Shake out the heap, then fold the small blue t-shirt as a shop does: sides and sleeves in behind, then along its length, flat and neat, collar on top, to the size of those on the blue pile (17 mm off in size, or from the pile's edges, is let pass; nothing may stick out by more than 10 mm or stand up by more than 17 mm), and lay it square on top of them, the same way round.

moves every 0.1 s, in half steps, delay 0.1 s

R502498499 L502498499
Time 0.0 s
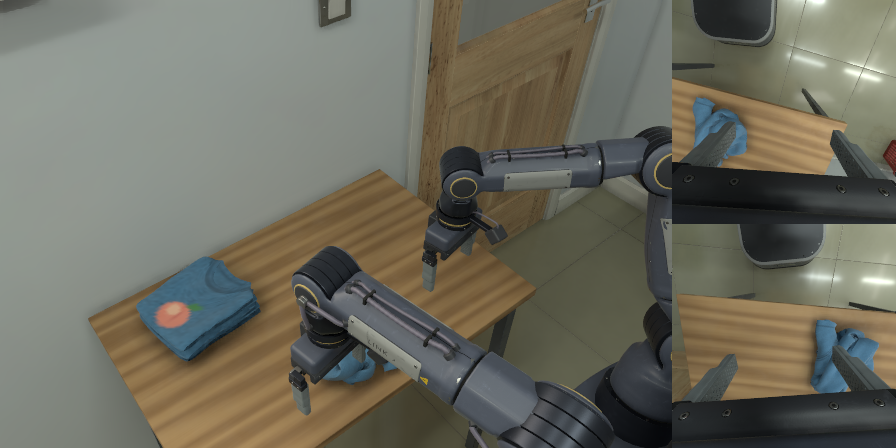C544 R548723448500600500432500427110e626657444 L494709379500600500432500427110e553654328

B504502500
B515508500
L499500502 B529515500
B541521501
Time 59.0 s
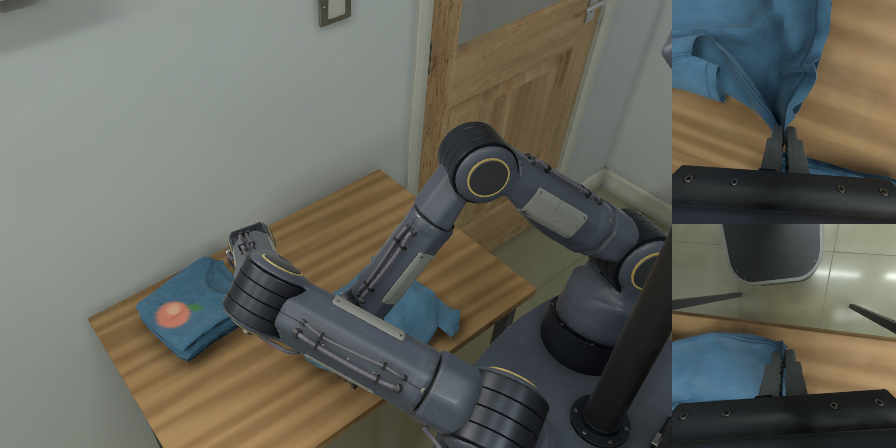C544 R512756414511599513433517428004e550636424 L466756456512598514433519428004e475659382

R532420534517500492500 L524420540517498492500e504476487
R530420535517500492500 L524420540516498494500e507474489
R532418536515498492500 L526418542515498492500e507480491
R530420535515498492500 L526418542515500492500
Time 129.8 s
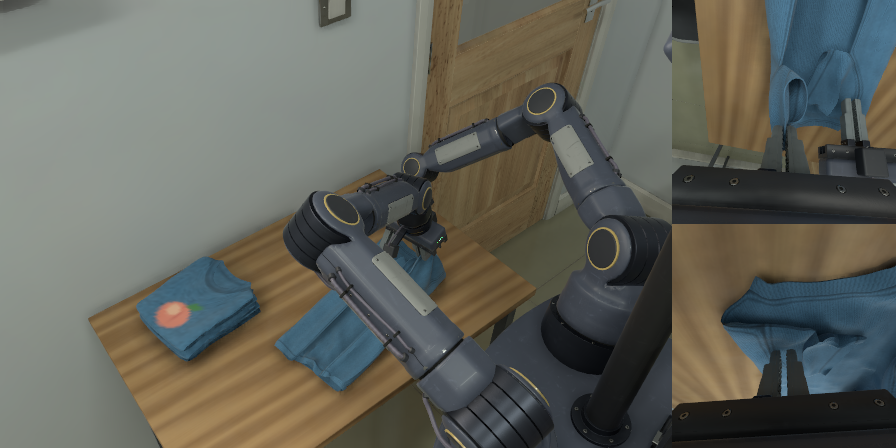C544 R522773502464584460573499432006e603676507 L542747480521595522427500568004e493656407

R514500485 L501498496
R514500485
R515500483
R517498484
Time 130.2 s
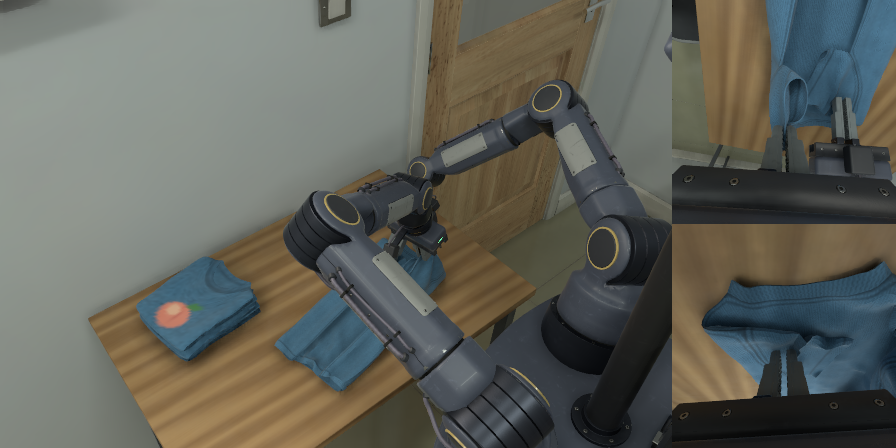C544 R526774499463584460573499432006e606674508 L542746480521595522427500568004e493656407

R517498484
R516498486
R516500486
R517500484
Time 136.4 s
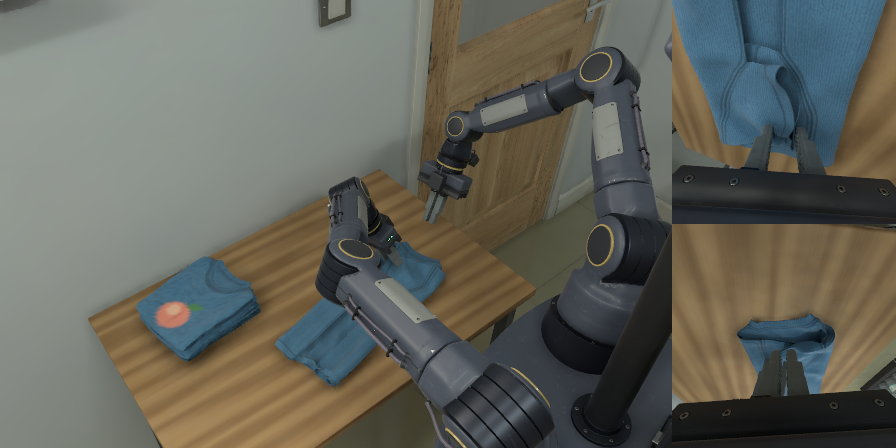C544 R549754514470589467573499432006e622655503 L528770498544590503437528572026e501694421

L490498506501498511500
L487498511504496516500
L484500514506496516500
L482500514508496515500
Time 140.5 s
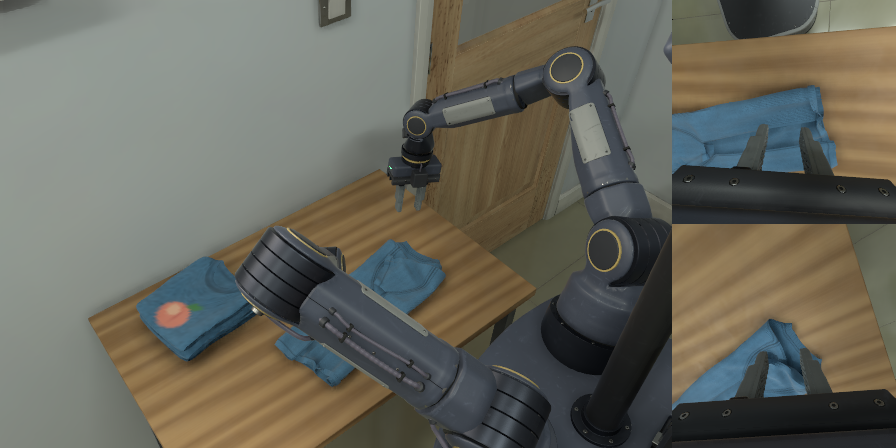C544 R536749520491599489596511524036e606654502 L495753431511599512415515450036e483638371

R481496503509474498500 L479504440495466496500e502486469
R483496502509474498500 L480504445495468496500e504488472
R489496501506484500500 L488502468498480499500e502494484
R498498499502494501500 L497502487498492499500e499500496
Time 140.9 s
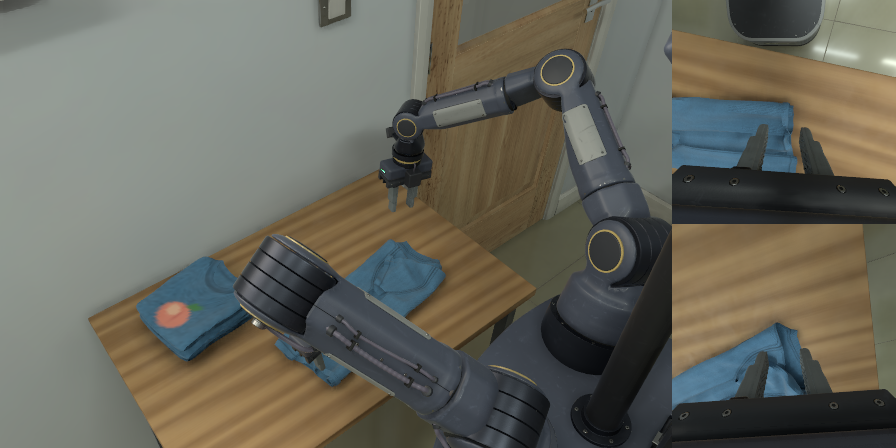C544 R532749521495600494589507544036e602655501 L490755419510599510431514429036e484635364

hold
R502500499
L501498498
hold
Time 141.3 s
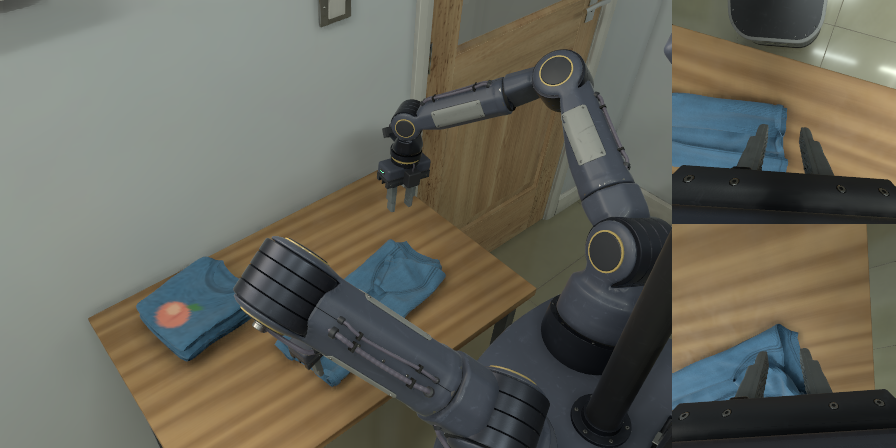C544 R532749521495600494589508545036e602655501 L490755418510599510432514428036e483635364

R488500482502498501496 L502500499502500501496
R465502455504494499500 L502502501
R445502435505490497500 L502504501501500502500
R441502430505488497500e445506487 L500506500
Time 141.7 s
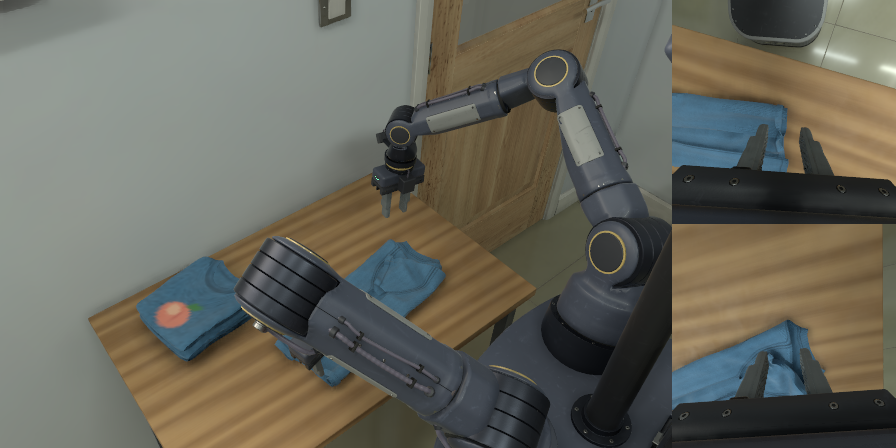C544 R525750513496600496587506549032e596654500 L490755419509599511432514428036e484635364

R443502428505490497500 L502506501503500503500
R442502426507490498500 L502504501
R442502430507490498500 L504504501503498503500
R441504430504488499500 L504504499
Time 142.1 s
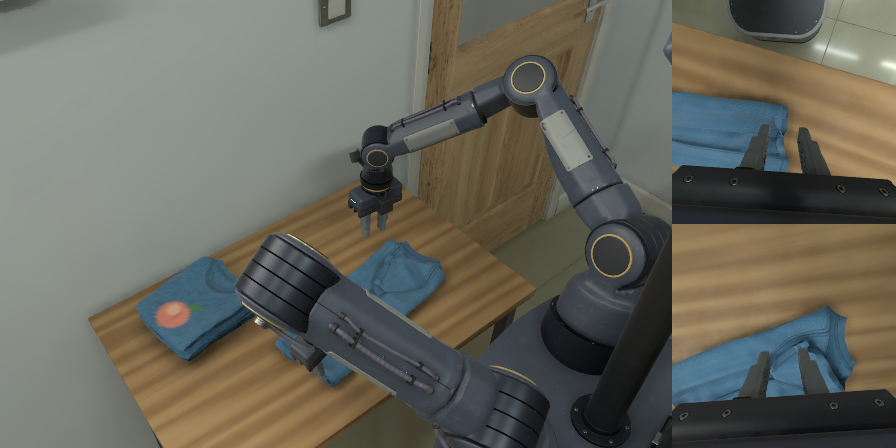C544 R513750499498600500583502555032e583655495 L491757419507599513432514428032e484635366

R442504432504490499500 L504504501501500502500
R441502428505490497500 L502504501501500502500
R443502428505490497500 L502504501501500502500
R441502428506488500500 L502506501503500503500
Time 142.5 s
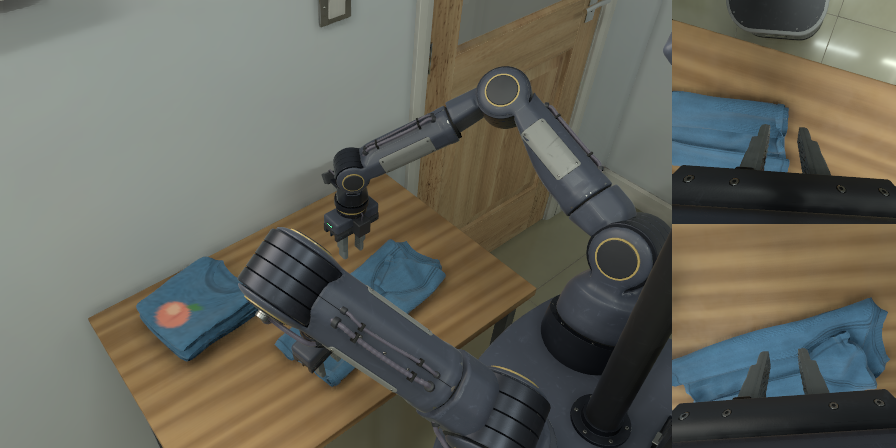C544 R500751484500600503579498562032e570657488 L491758419506599514432514428032e485635368

R444502433506488500500 L504506501
R442502430505490497500e437526456 L504504501501500502500
R441504430505490497500 L504504501501500502500
R441504428506488500500 L504504501
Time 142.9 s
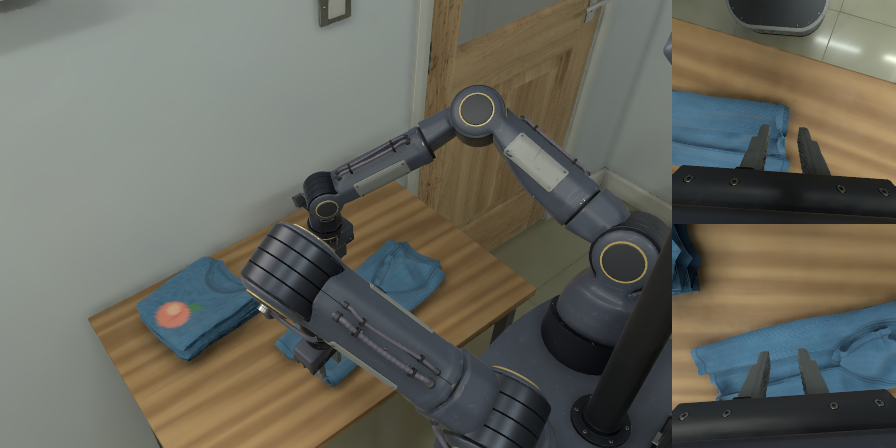C544 R487752469501600507574494568032e557661478 L491759420504599515432514428032e485634370

R451508437504490499500 L504508501502498501500
R462518450503496497500 L502512501
R471528463501498496500 L501516502
R473530463501498496500 L503516505
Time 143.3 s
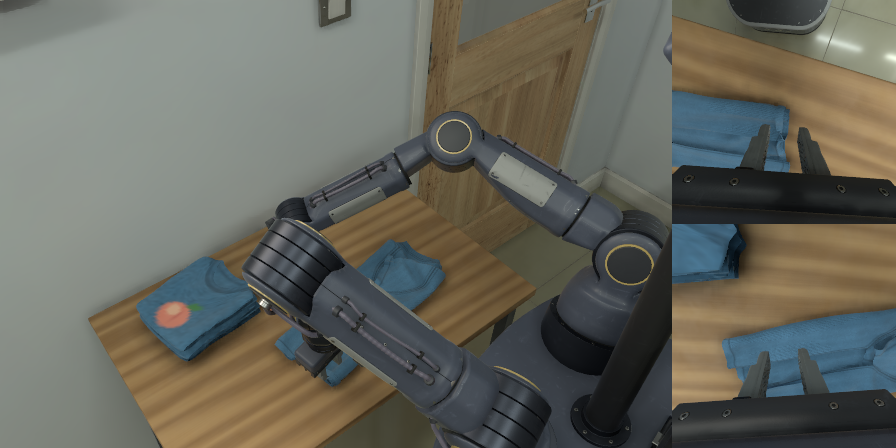C544 R479755459503599510570491570032e549665470 L491761420504599516433514427032e485635372

R475528464501498496500 L503516503
R473528463501498496500 L503516503
R474528466501498496500 L503516503
R475530464501498496500 L503516503
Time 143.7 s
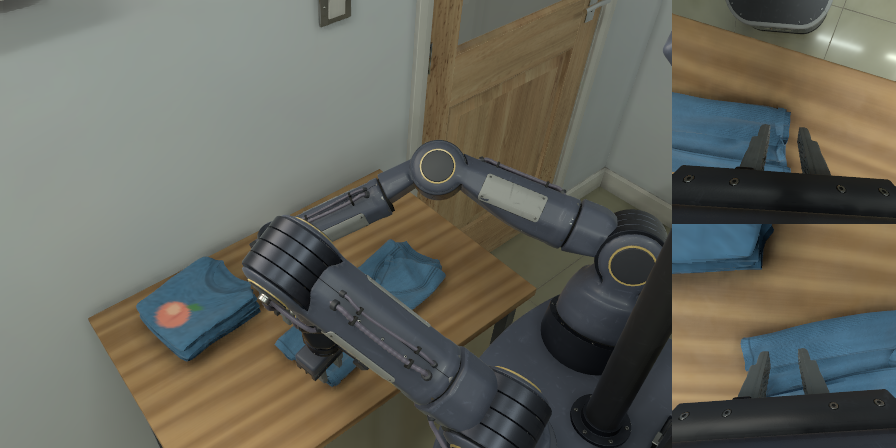C544 R472762451507599510569488572032e540676459 L491766421504599516433514427032e485638376

R473530463501498496500 L503516503
R473528463501498496500 L503516503
R481522470 L504514501
R494510486
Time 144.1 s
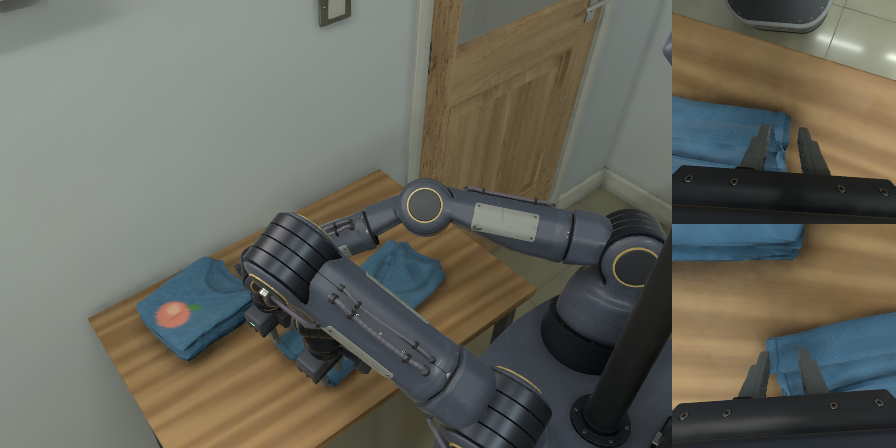C544 R467768444510599511567486572032e536684449 L491769421504599516433514427032e485640379

R501500498500500500500
hold
hold
R502498501
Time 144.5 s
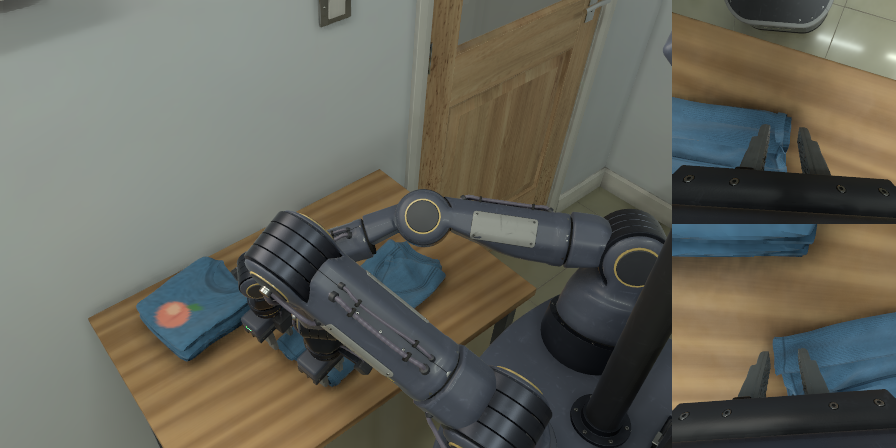C544 R466769443510599511567485572032e535687446 L491769421504599516433514427032e485640380

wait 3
R504498501
R506498502 L505498504
hold
hold
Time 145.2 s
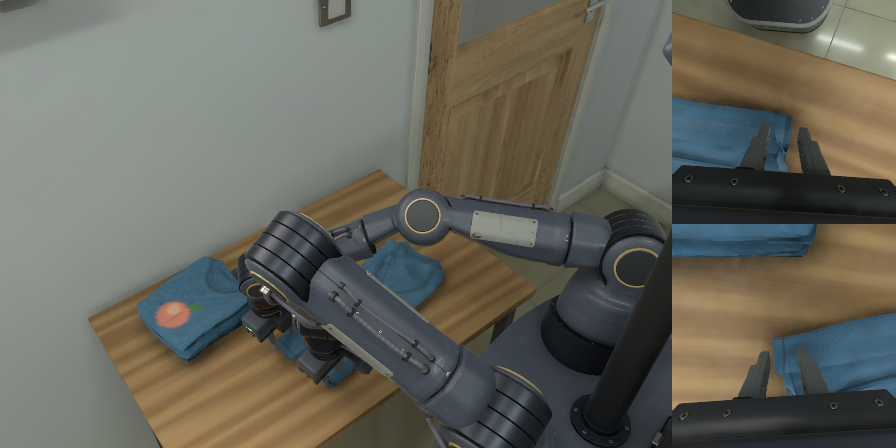C544 R466769443510599511567485572032e535687446 L492769422504599516433514427032e485640380

R504498501
hold
L502500499
R502508501 L502508501
R502518499 L504516501
R504522499 L503518503
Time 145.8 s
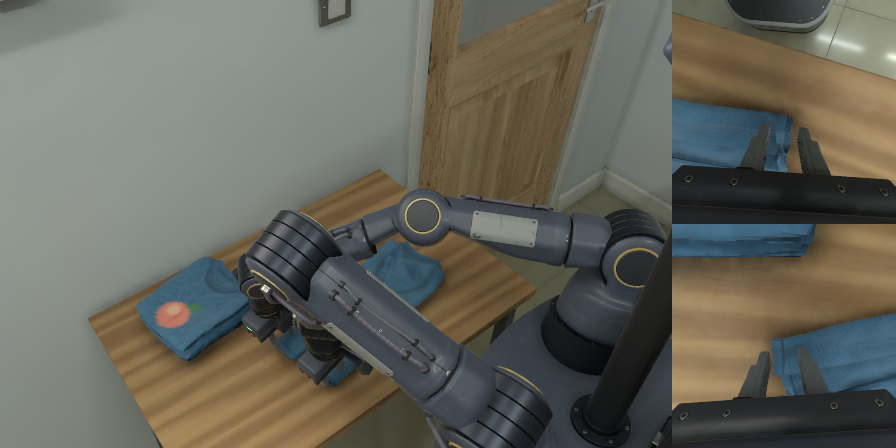C544 R466771444510599511567485572032e535688446 L492771422504599516433514427032e485641382

R504520499 L501516502
R504518499 L502516501
R502516499 L502516501
R502514501 L504514501
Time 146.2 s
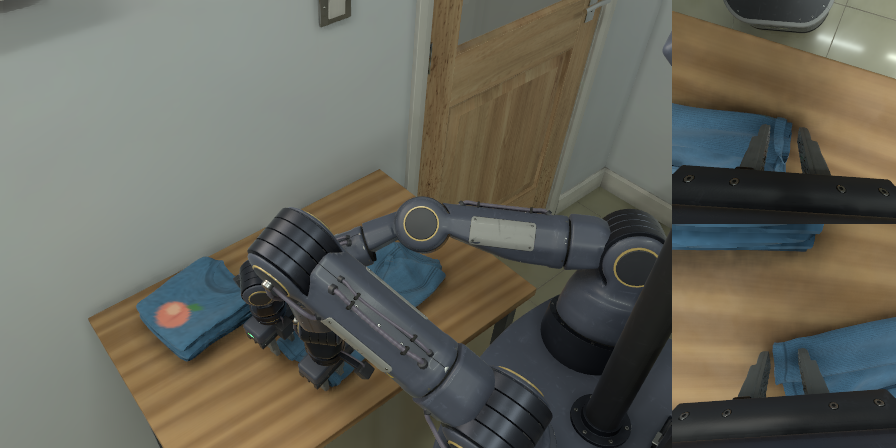C544 R466775444510599511567485572032e535691445 L492775422504599516433515427032e485644386

R504514499 L502512499
R504508499 L502506499
hold
hold
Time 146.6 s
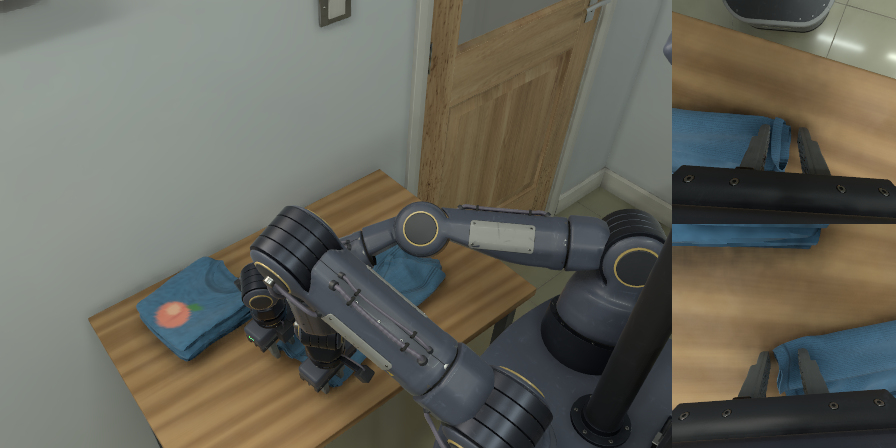C544 R466777443510599511567486572032e535693444 L492777422504599516433514427032e485645387

L502500501
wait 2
R504502501500500500497 L504500501499500502497
R506502502 L504500501499500502496
L505500504
R507500504 L504500501500500500497
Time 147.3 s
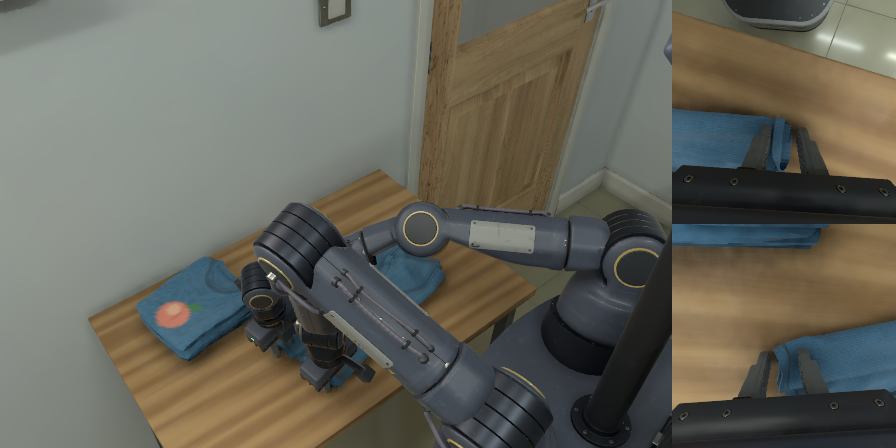C544 R466777443509599510567486573032e535692444 L492777422503599516433514427028e486644389

R505500504500500500497 L504498501
R505500504 L504498501500500500497e493504494
R506500502500500500497 L506500502e495506496
L504500501500500500497
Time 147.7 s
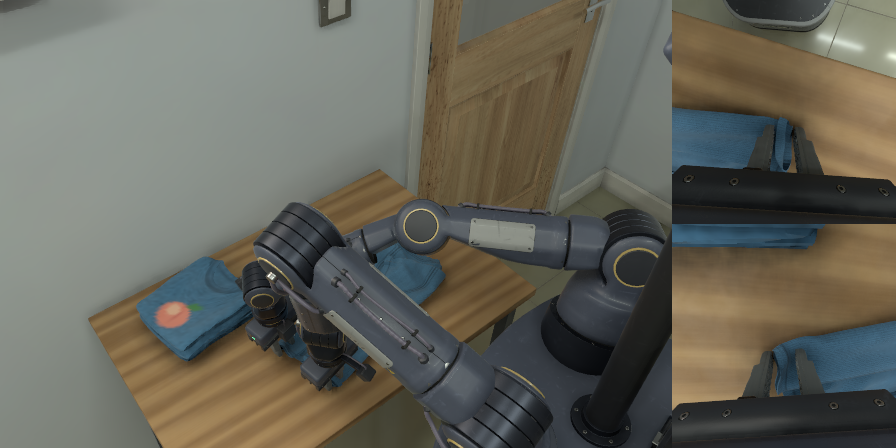C544 R467777444510599510567486572023e535692446 L492776423503599516433514427022e486645388

R506500502500500500497 L505500504
R505500504 L503500503500500500497
R505500504500500500497 L505500504
L504498501499500502497
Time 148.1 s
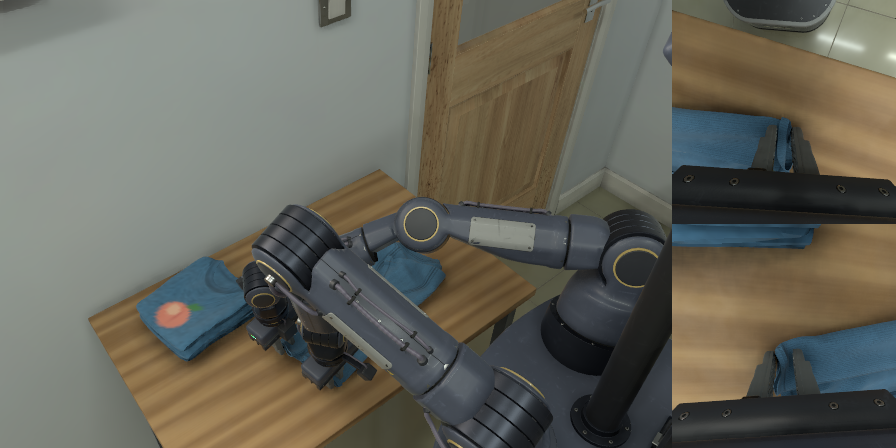C544 R467777445510599511567486572020e535692446 L493776423504599516433514428016e485645388

R506500502500500500497
L503500503500500500497
R506500502499500502497 L505500504
L504500501500500500497
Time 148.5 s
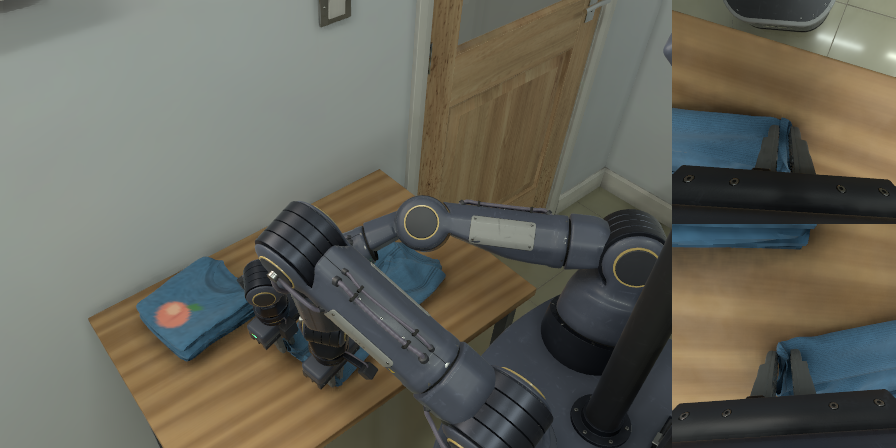C544 R468777445510599511567485572013e535691447 L493776424503599516433514428011e486645389

R506500502500500500497 L504500501
L504500501500500500497
R504502499500500500497
hold
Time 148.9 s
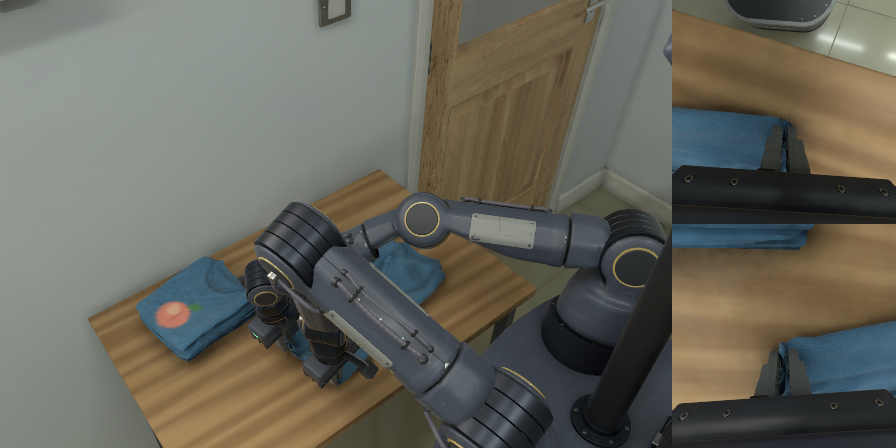C544 R468777445510599511567485572006e535690447 L494776424503599516433514428004e486644389

hold
hold
L502500499500500500508
R502502499500500500497 L502500499500500500504
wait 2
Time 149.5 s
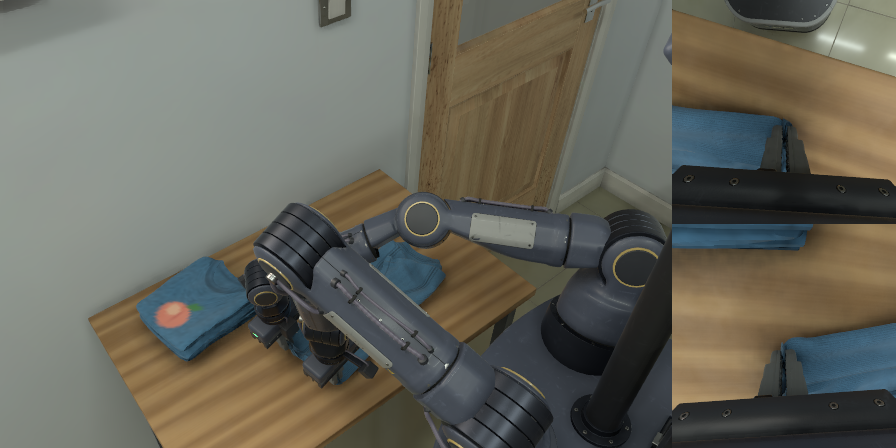C544 R468777445510599511567485572005e535690447 L494776424504599516433514428004e486644388

hold
hold
R504502499500500500504
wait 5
R507488504 L505488504
